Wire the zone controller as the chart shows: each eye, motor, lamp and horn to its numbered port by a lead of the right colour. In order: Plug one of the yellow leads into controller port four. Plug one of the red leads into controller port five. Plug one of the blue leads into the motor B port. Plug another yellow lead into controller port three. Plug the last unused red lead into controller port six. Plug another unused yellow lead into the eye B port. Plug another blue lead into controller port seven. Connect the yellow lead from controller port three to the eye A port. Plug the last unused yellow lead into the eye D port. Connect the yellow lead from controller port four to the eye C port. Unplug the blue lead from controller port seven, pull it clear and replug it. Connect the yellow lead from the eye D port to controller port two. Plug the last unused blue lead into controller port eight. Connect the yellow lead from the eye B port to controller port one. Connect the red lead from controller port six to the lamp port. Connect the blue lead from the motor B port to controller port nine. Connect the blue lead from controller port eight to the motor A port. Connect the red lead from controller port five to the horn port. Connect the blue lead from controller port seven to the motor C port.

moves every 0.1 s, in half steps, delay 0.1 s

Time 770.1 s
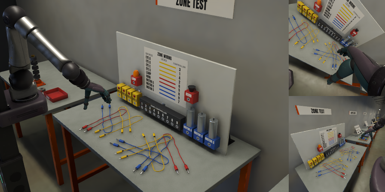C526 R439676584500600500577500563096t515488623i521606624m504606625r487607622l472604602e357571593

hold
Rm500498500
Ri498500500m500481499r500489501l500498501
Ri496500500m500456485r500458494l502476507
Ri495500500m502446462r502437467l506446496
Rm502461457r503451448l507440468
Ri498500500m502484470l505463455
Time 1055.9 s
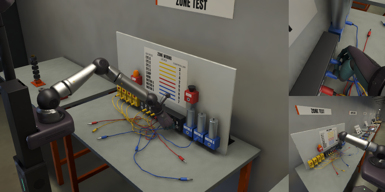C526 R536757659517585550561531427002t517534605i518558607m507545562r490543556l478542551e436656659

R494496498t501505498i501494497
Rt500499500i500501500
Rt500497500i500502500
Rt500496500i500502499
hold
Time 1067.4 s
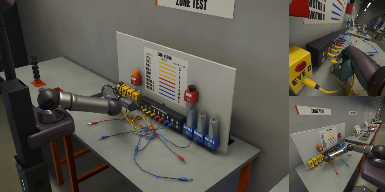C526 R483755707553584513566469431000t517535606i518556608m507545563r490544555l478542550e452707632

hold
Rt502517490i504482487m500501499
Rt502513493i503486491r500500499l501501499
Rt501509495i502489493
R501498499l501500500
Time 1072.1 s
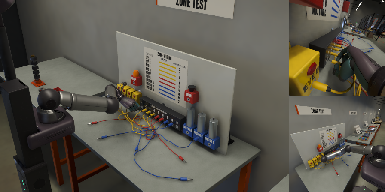C526 R485757710554584509560469426002t517534606i519556608m507546562r490544556l478542551e449707638

R507498504
R507498504
R507498504
hold
hold
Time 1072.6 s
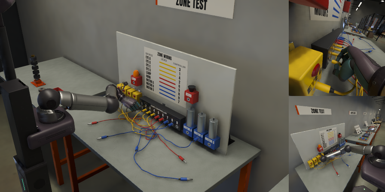C526 R486757711554584509560469426002t518534606i519556608m507546562r490544556l478542551e449707639

Rt503512495i502487491m500499501
Rt503514494i503485490
Rt503516492i503483488
Rt504518491i504481486
R503498500t505521488i505479484
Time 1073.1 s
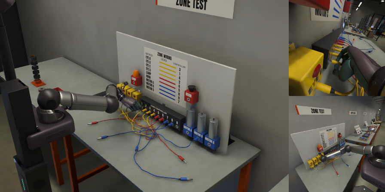C526 R487757711554584509560469426001t517535606i519556608m507545563r490544556l478542551e449707639

R506496502
R509496505
R510498509
R512498511
R512498511
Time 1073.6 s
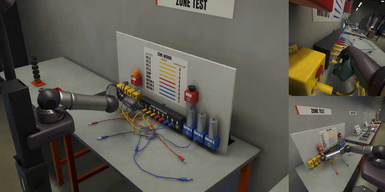C526 R488757712554584509560469426001t517535606i519556608m507545563r490544556l478542551e448707640

R513498512
R515498513
R513498512
R510498509t504521487i505479485
hold
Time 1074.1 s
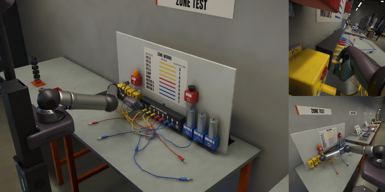C526 R489757713554584509560469426000t516535605i518556608m507545563r490544556l478542551e447706641

hold
hold
R501498501
R496498496t504516491i504483489
R494498495t501506497i501494497
R494498495t500499500i500501500
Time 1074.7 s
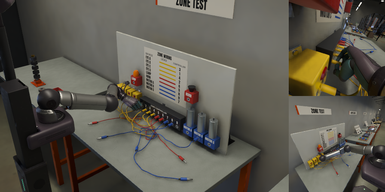C526 R489757713554583509560469426000t516535606i518557608m507545563r490544556l478542551e448706641

Rt500497500i500503500
Rt500496500i500503500
hold
Rt499500500
Rt500501500
Rt501501500i500502499m500499505r500500503l500499501
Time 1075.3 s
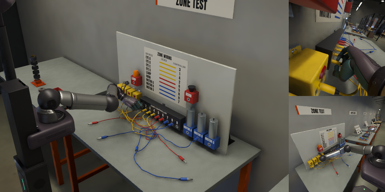C526 R488757713554583509560469426006t515532606i518561609m507545563r490544556l478542551e448706640

Rm500499506r500498506l501498505
Rt502499501m500500506r500496505l501499504
Rm499500506r500498505l501499506
R496494496501498501500m499500505r500500503
R481480486501490501500r500501503l500499503e514502472
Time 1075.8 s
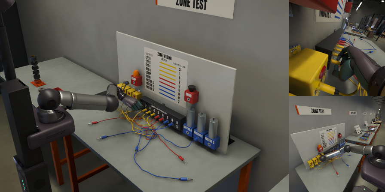C526 R488757713554584509560469426007t517531606i518563608m506544572r490541563l479540558e448706640

R464464474503478503500t500495500i499504500m500500502r500500502e528498445
R451460467503460503500l500500501
R447464466504442504500r500499501
R444474469506432505500t500499500
R444480469505426507500
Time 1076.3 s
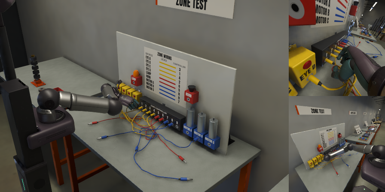C526 R479750708547584527580472447014t517526606i517567608m506544574r490540566l478539559e456704623

R445486472503426508500e531474375
R445488475502424507500e524472374
R448490478502424507500e515470374
R449490479500424508500e510462375
R451492480500424508500
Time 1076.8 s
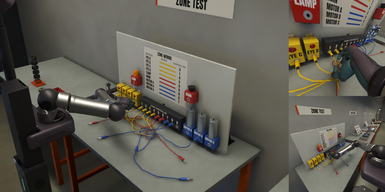C526 R467748704522586547597478495014t517527606i517567608m506544574r490540566l478539559e461697598

R452494482499424510500
R454496483499424510500e494438398
R454498483498424509500e492432413
R455498484498424509500
R455500487496424507500
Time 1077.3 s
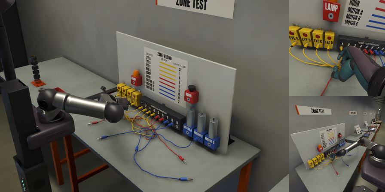C526 R456748701490587548587484547014t517527606i517567608m506544574r490540566l479539559e460684578

R455502487496424507500
R455502487495424506500
R454502489495424506500
R455502490493424505500
R456504493493424505500
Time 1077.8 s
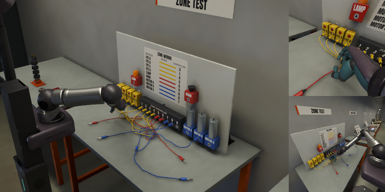C526 R445749698463588531550490586014t517527606i517567608m506544574r490540566l479539559e459656586

R456504493493424502500
R451506491493424502500
R447510490492424500500
R443516489492424500500
R440522489490426499500
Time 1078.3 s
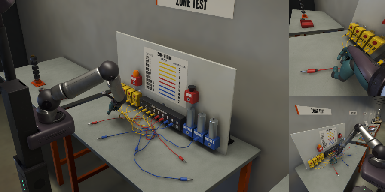C526 R434752695453588503498495600014t517527606i517567608m506544574r490540566l479539559e454641610

R444532488493438499500
R451540489494454498500
R468534491496472499500
hold
R494506498
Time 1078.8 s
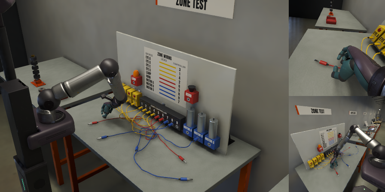C526 R425758692456588484466500594014t517527606i517567608m506544574r490540566l479539559e453644622

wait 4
R500498500
hold
hold
hold
R477508493
R455518487
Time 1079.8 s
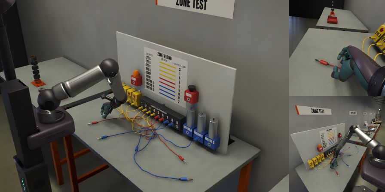C526 R425759692456588484466500594014t517527606i517567608m506544574r490540566l479539559e453645622

R439530481500502500500
R438538480e511524499
R451542483e512530505
R464542487
R480538493
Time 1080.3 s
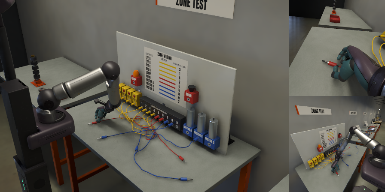C526 R414766689456588484467500594014t517527606i517567608m506544574r490540566l479539559e455650622

R488530495
hold
R497508497
hold
Rt500505500i501495500
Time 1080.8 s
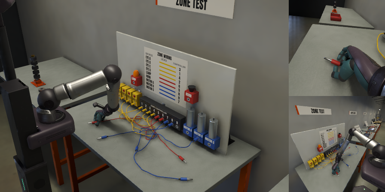C526 R413770689456588484467500594014t517527606i517567608m506544574r490540566l479539559e456653623

hold
R500500500i500495500
Rt500502500i500495500
Rt500502500i500495500
R500500497t500499500i501495500
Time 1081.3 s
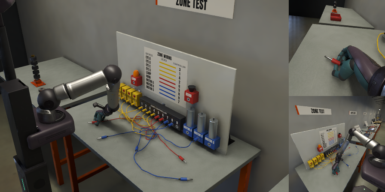C526 R413770689456588484467500594005t518531607i518559608m506544574r490540566l479539559e456653623

Rt500502498i501496498m500500499
Rt501508497i502492496m500500497r500500497l500500498
Rt501510496i502491495l501500497
Rt500506498i500494497m500500497r500500497
R499500499t500505499i500495498m500500497r500500497l501501498
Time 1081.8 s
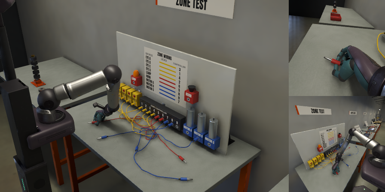C526 R413770689456588484467500594003t518533606i519558608m506544571r490540563l479539557e456653623

Rt500504498m500500497r500500497l500500498
Rt500506497i501493497m500500497r500500497l500500498
R499502499t500507497i501492496m500500497r500500497l500500498
Rt501508496m500500497l500501498
Rt501509496i502490495m500500497r500501498l500501498
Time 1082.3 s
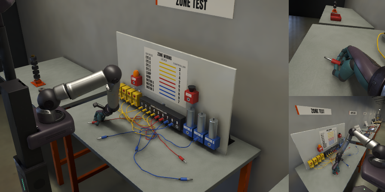C526 R413770689456588485467500594003t518533606i518558608m506544564r491540558l479541552e456653623

Rt501510495l500501498
Ri502489494m500501498
Rr499501499l500501499
R500494497500502500500t501514493i503485492
R501472496500504500500t503521487i505479486r499502499
R505446491500514500500
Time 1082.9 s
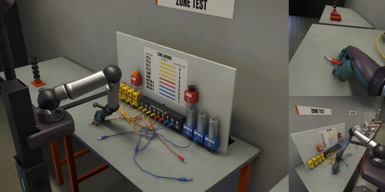C526 R413769689455588485468500595003t518534606i518558608m506545563r490542557l478542551e456653622

R510424482501534499500t502516491i504484490m500501499r500501499l500500499
R518412476501556499500t501511495i503487493m500501498r500501498
R525412469500570497500t501509496i502489494m500500499r500501499
R531414471500574497500
R537422479500576497500t501512494i503487492m500500501
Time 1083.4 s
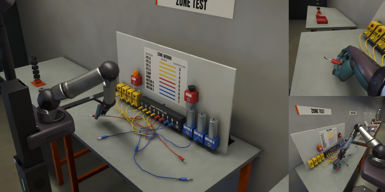C526 R417753685454589502504500600003t518533606i518558608m506545562r490543555l478542550e454640601

R541428493500576497500t501514492i503485490
R546436506499576499500t502517491i504483489
R546440517499576499500t502518489i504481487e500530425
R548446524499576499500t503520488i504479485e509544451
R547450528499578499500t504521487e516544479
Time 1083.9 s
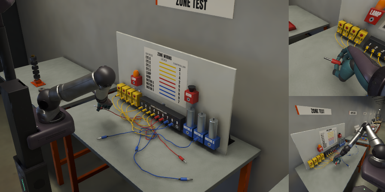C526 R427739688463590525556500583003t517534605i519558608m506545562r490543555l478542550e453642582

R547454531497578497500e518534513
R546456536498578496500e518520546
R543460539497576497500e514504571
R543460541497576497500e510494592
R544460544497576497500e505486603
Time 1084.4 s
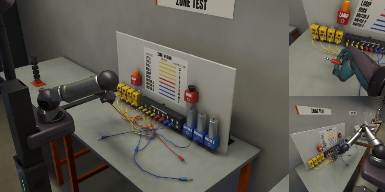C526 R438731695482591538591501541002t518535605i519558608m506545562r490543555l478542550e456646590

R544458544497578497500e499486612
R545458546497578497500e494486615
R547458547497578497500e488490615
R547458550497578500500
R548458551497578500500
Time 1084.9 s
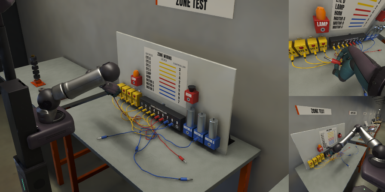C526 R449722705505591540599501486002t518535605i519558608m506545562r490543555l478542550e455644612

R551458554497576500500
R556460555497576500500t503519490
R560466559496576502500t502515492i504482488m500500499e470526612
R561480557496570502500t502511495i503486491r500501499e471538605
R552504549497552500500t501508496i502488493
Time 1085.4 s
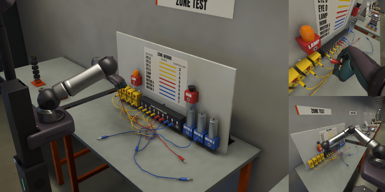C526 R461715716523593530577501437003t518534606i518558608m506545562r490544555l478542550e450647634

R540520536499534499500t502511495i503487492
R524520518t502514493i504484490m500500501r500499501
Rt502516491i504482488
hold
Rt501511495i503486492m500500499r500501499
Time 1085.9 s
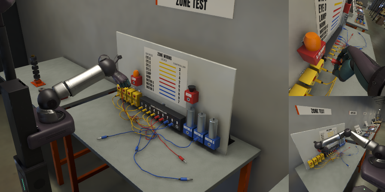C526 R467718721528593525567500426003t518534606i518558608m506545562r490543556l478542550e447652642

R500498497t501509496i502489493
Rm501500500
Rm500500501r500500501
hold
R501496496
hold
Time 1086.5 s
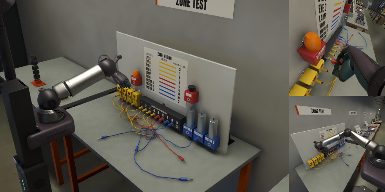C526 R467718721528593525567500426003t518534606i518558608m506545562r490544556l478542550e447651642

hold
hold
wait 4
R503500503499502501500
R506502505497502503500
R507502507
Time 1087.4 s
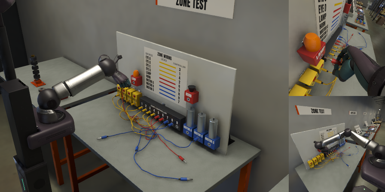C526 R467718721528593525567500426003t518534606i518558608m506545563r490544556l478542550e447652643

R507500507
R506498505
R507498504
R507498504
R507498504
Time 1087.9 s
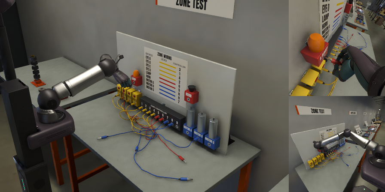C526 R469718723527593524566500425003t518534606i518558608m506545563r490544556l478542550e446653644

R506496505
R504494504
hold
R501496499
hold
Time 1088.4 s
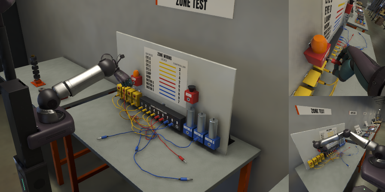C526 R470718724527593524566500425003t518534606i518558608m506545563r490544556l478542550e446653645

hold
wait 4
R501498499
hold
R503496503
R506496505
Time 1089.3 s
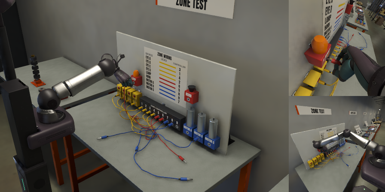C526 R470718725527593524566500425003t517534606i518558608m506545563r490544556l478542550e446653645

R509496508t502510496i503487492
R510496509t502512494i503485490
R512498511t503515493i504483489
R513498512t502517491i504481487
R513496512t502519490i504480486
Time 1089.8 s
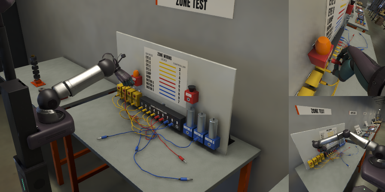C526 R472718727527593524566500425003t517534606i518558608m506545563r490544556l478542550e445654647

R515496513t503521488i505478484
R516496515
R518498516t505520489
R516498515
R515496513
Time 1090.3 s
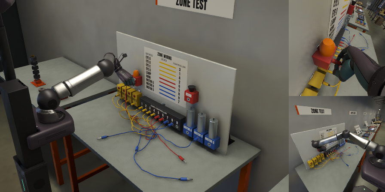C526 R474718729527593523566500425003t517534606i518558608m506545563r490544556l478542550e444655649

R513496512
Rt504521487i505479485
hold
hold
hold
R501496501
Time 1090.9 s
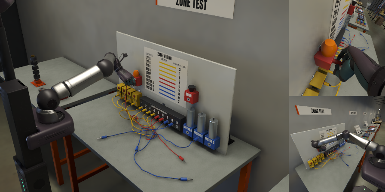C526 R475718729527593524566500425002t515535605i518559608m506545563r490544556l478542550e444655650

R494498495t504516492i504483490
R493498493t501506497i501493497
R494496495t499499500i500501500
Rt499497500i500502500
Rt499496500i500502499
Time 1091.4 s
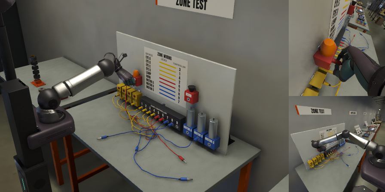C526 R474718729527593524566500425005t515533606i518561609m506545563r490544556l478542550e444654649

hold
Rt500500499
hold
Rt500501500
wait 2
R498498496
R497494495t500496500i499505500m500499502r500499502l500499501
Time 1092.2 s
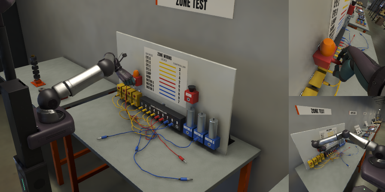C526 R474717729527593524566500425008t515532605i518563608m506545563r490544556l478542550e444654648

R488476487t501496501i499506500m500498506r500498503l501497503
R477452477i499504500m500498507r500498506l500499504
R464426465t502498501m500499507l501499503
R454410456i500499500m500500505r500500504l501499506e481412464
R442406445m500500504r500500502e469390456
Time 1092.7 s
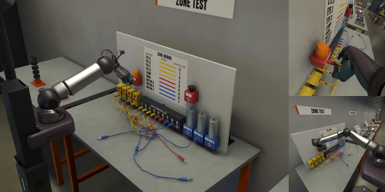C526 R469707724527593524567500425014t517527607i517568608m506543572r490541562l479539556e444646644

R434410439r500500502e456380453
R431428436r500500502e462400453
R437444441e463418457
R457468459r500499501e474448472
R477484477
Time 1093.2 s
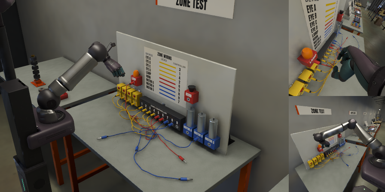C526 R455693713527593524567500425014t517526607i517567608m506543574r490541565l479539559e436626635

Rr500499501
hold
hold
B500497500
B500489500
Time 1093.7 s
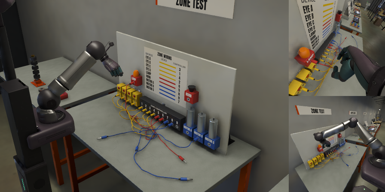C526 R455693712527593524566500425014t517526607i517567608m506543574r490540566l479539559e436625634

B500476500
B500464500
B500453500
B501445500
B501439500
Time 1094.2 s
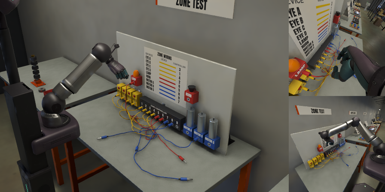C526 R469693696527593524566500425014t517526607i517567608m506543574r490540566l479539559e449624618

B501436500
B500436499
R498498496 B500438499
B500442500
B501449500
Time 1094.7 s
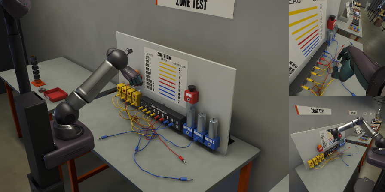C526 R491693670527593524566500425014t517526607i517567608m506543574r490540566l479539559e471624593

B501458500
B500469500
B500481500
B500492500
hold
